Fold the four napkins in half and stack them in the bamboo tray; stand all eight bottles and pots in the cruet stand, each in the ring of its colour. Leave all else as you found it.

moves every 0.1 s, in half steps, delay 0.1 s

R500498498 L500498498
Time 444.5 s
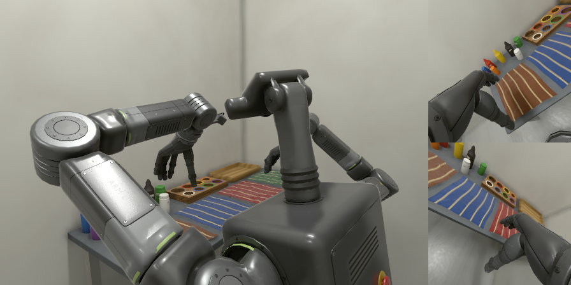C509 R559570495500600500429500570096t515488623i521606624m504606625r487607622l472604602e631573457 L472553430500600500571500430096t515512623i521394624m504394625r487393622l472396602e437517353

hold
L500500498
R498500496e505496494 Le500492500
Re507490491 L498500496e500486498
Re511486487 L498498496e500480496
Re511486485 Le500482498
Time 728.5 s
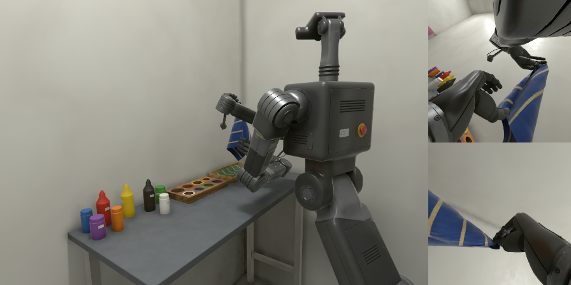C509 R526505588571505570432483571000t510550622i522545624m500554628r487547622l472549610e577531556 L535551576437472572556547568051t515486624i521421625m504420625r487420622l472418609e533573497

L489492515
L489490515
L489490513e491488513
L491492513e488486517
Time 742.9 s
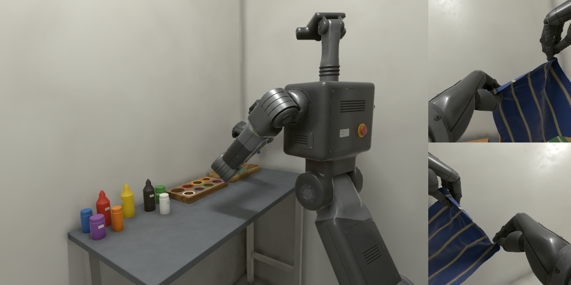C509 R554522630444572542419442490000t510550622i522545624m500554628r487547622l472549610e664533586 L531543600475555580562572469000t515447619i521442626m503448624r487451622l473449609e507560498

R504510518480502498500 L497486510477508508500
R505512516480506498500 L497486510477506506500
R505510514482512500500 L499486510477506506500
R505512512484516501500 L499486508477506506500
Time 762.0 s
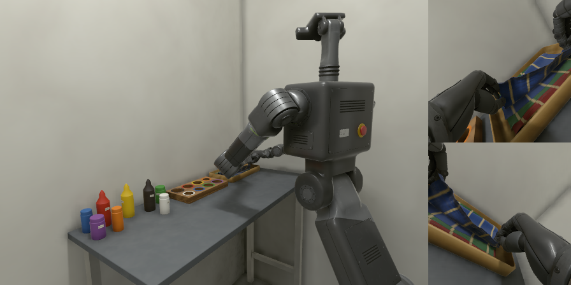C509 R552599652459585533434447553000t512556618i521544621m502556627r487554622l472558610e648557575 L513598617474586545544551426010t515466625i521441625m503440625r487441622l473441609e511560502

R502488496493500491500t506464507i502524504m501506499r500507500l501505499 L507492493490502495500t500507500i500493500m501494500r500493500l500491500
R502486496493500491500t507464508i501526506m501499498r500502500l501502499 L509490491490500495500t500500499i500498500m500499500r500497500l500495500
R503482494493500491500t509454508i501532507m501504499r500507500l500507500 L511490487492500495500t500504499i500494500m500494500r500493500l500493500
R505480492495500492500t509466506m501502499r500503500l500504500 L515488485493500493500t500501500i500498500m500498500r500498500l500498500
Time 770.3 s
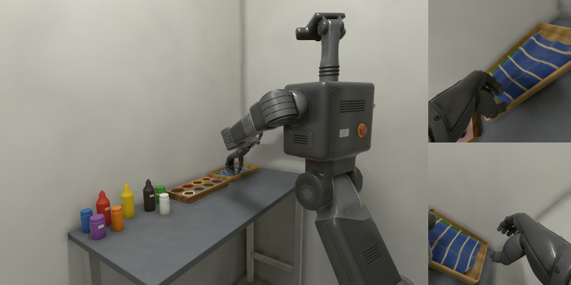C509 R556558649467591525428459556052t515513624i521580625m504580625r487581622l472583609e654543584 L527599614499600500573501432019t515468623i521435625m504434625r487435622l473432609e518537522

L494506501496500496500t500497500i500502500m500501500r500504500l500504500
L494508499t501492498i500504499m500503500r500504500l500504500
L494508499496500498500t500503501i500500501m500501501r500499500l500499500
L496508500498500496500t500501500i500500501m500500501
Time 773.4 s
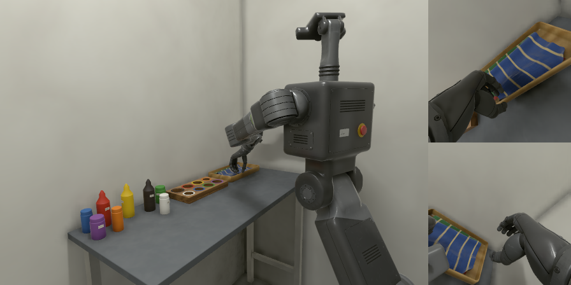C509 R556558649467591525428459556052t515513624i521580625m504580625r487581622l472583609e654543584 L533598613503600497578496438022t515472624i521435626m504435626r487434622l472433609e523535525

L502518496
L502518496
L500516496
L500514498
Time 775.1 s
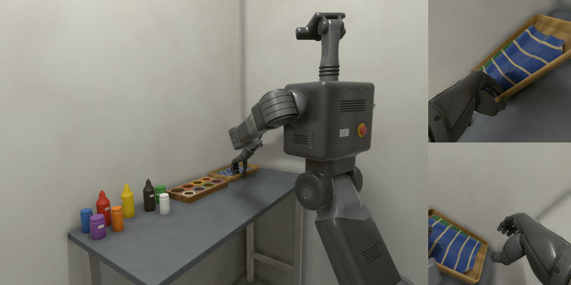C509 R556558649467591525428459556052t515513624i521580625m504580625r487581622l472583609e654543584 L533604614502600497578496438008t515466624i521443626m504442626r487443622l472441609e526537525

Lt500496500i500507499m500506499r500506500l500505500
Lt500500501i500507499m500506499r500506500l500505500
Li500507499m500506500r500501499l501505500
Lt500500499m500507499l501505500
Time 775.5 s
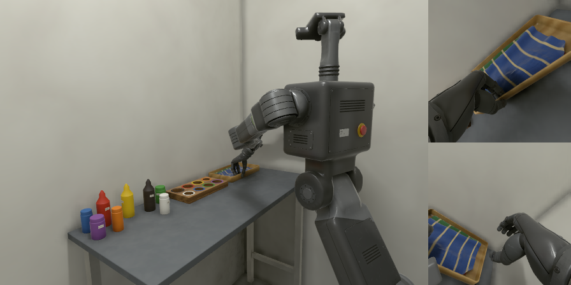C509 R556558649467591525428459556052t515513624i521580625m504580625r487581622l472583609e654543584 L533604614502600497578497438004t515466625i521448626m504447626r487449623l472447609e526537525

Lt500493498m500502498r501502499
Lt500492498m500502498r501500500
hold
hold
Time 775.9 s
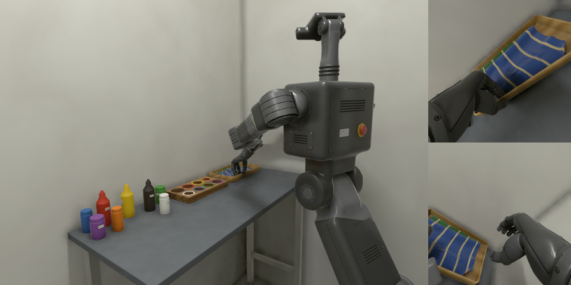C509 R556558649467591525428459556052t515513624i521580625m504580625r487581622l472583609e654543584 L534604613503600497578496438003t515466625i522449626m503448626r488449621l473451609e526537525

hold
Lm501502499
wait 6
L498496498
L498494498
L500492498
L500490496
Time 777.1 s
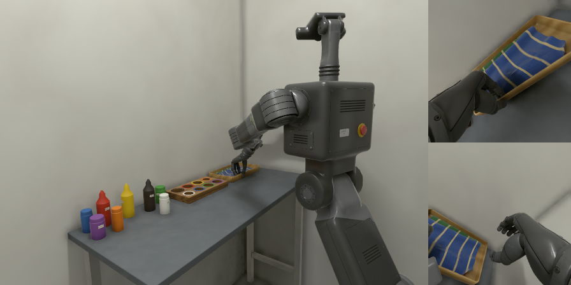C509 R556558649467591525428459556052t515513624i521580625m504580625r487581622l472583609e654543584 L533604614503600497578496438003t515466625i522449626m504448626r488449621l473451609e526537525

L500488496
L498488496
L498490498
L500490498
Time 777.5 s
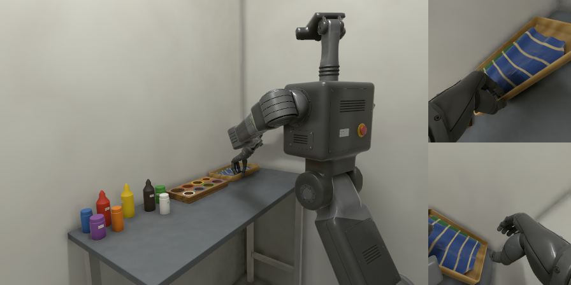C509 R556558649467591525428459556052t515513624i521580625m504580625r487581622l472583609e654543584 L533603613502600497578496438003t515466625i522449626m504448626r488449621l473451609e525537525

L500490498
hold
hold
hold
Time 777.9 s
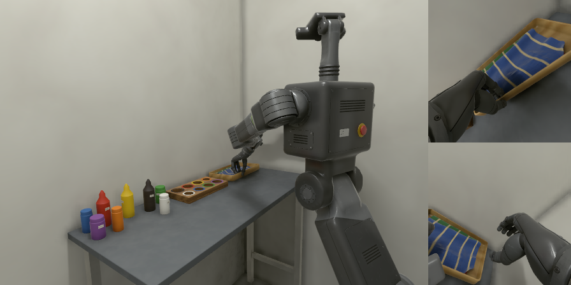C509 R556558649467591525428459556052t515513624i521580625m504580625r487581622l472583609e654543584 L533602614502600497578496438003t515466625i522449626m504448626r488449621l473451609e525536525

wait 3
R506506495502500502500t500501500i500499500m500499500r500498500l500498500 L500498496
R513516491504498504500t500505500i500498500r500496500l500496500 L500500496
R521530488507498509500t500502500m500498500r500498500l500498500 L500502496
R523536484509496511500t500504500i500498500r500495500l500495500 L500504496
R523544484509496513500t501514498i500492499m500495499 L498504496
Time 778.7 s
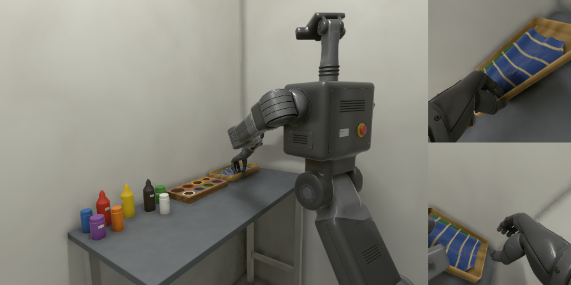C509 R560563648463589528429453553047t515516624i521578625m504579625r487578622l472579609e660547581 L533603613503600497578496438003t515466625i522449626m504448626r488449621l473451609e525537525

R521544484509496513500t500504500i500496500m500495500r500495500l500496500 L498504496
R517546485509498513500t500503500i500496500m500495500r500496500l501496500 L498502498
R515544485509498513500t499501501i500497501m500496501r500495500l501495500
R511546485509496513500m500495500r500495500l500495500 L498498498
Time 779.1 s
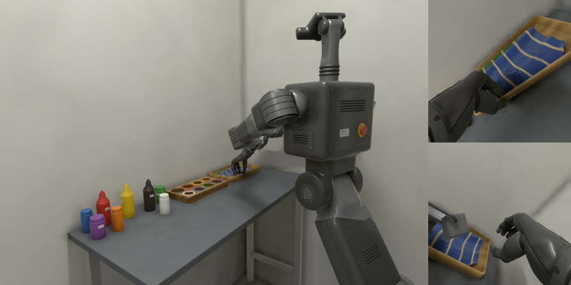C509 R563570646456584532432446549035t515523624i521573625m504573625r487572622l472574609e666552575 L533604613503600497578496438003t515466625i522449626m504448626r488449621l473451609e526537525

R511546487509496513500t500503500i500496500m500495500r500496500l500496500 L498500496
R507546489509498511500t500503499m500498499
R501544488507500509500t501511497i500493498m500497499r500498500l500498500
R495544486507500509500t501500500i500499500m500499500
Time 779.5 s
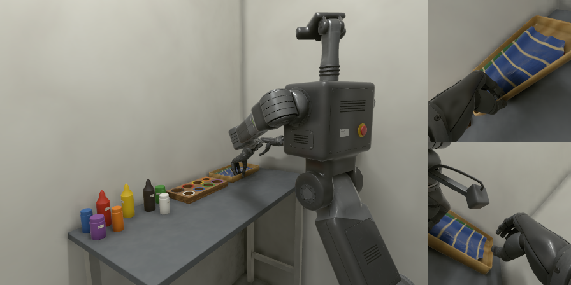C509 R564581644448578536436437544024t515529623i521567625m504568625r487567622l472569609e668555572 L533604613502600498578497438003t515466625i522449626m504448626r488449621l473451609e526537525

R491546483505500508500t500506499i500497500m500498500r500498500l500498500
R488546481505500508500t499496502i500501501m500499501
R486546479505500508500t500501500i500499500 L500498498
R486544477505500506500t501509498i500494499m500497499r500499500l500499500
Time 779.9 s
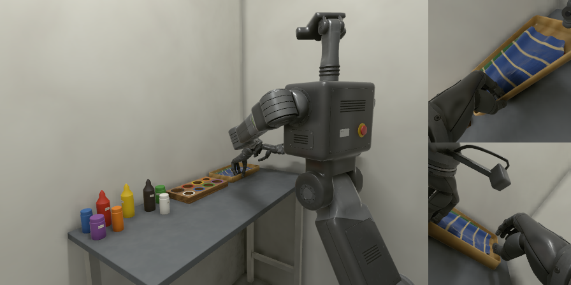C509 R563589642444574538440432542021t515530624i521566625m504567625r487566622l472568609e667559569 L533604613502600497578496438003t515466625i522449626m504448626r488449621l473451609e526537525

R486542477505500506500t500501500i500499500m500499500
R486538479t500506498i500497499m500498499
R486530481t499494502i500502501m500500501
R487522483
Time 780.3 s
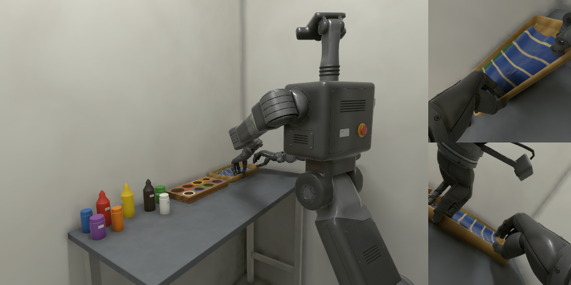C509 R560597638441570540442429540013t516535623i521562624m504565625r487565622l472567609e664563566 L533604614503600497578496438003t515466625i522449626m504448626r488449621l473451609e526537525

R491514487
R495510492
R498510496
R500508496
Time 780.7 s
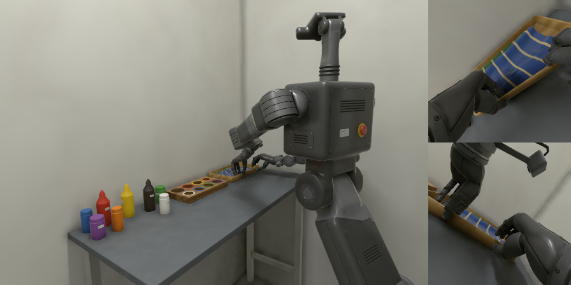C509 R559600636442570540442429540020t515530625i521564626m504565626r487565622l472567609e662565565 L533604614503600497578496438003t515466625i522449626m504448626r488449621l473451609e526537525

R500506498
hold
R498502498
hold
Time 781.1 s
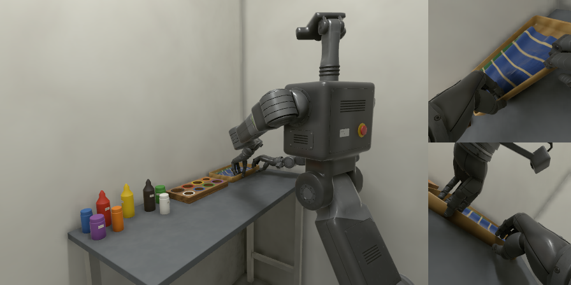C509 R559602636441570540442429540020t515530625i521564626m504565626r487565622l472567609e662564565 L533604614502600497578496438003t515466625i522449626m504448626r488449621l473451609e526537525

hold
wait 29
R500500496
R500502496
R500504498
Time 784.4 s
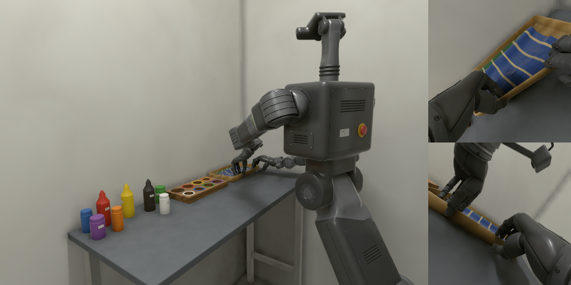C509 R559602636441570540442429540020t515530625i521564626m504566626r487565622l472567609e662565565 L533604614502600497578496438003t515466625i522449626m504448626r488449621l473451609e526537525

R500504498
Ri501500500m500498499
hold
Rm500497499
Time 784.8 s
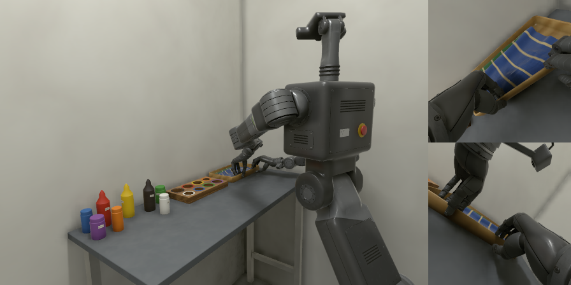C509 R559603636441570540442429540021t515530625i521565625m504566626r487565622l472567609e662564565 L533604614503600497578496438003t515466625i522449626m504448626r488449621l473451609e526537525

Ri500499499
Ri500498499m500496499
Lt501491498
L498494496
L498492496
Rm500496498 L498490498
Ri499498500m500495498 L498488498
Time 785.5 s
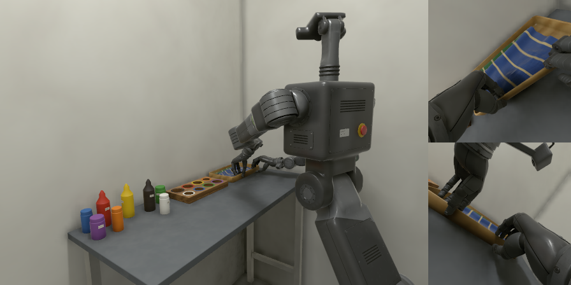C509 R558603637441570540442429540020t515530625i521565625m504565626r487565622l472567609e662564565 L533604613503600497578496438003t515466625i522449626m504448626r488449621l473451609e526537525

L500488498
L500488498
L500488498
L500488498
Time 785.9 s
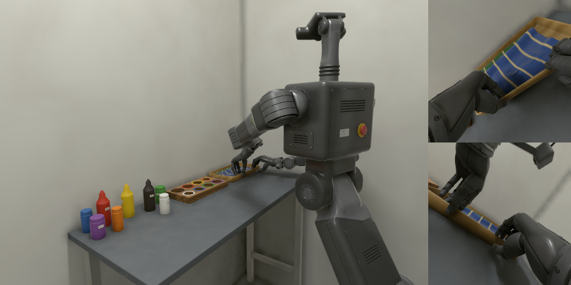C509 R558603636441570540442429540019t515530625i521564625m504564625r487565622l472567609e662564565 L533602613502600497578497438003t515466625i522449626m504448626r488449621l473451609e525537525

L498490498
L500490498
L500490498
Ri501499500 L500490498
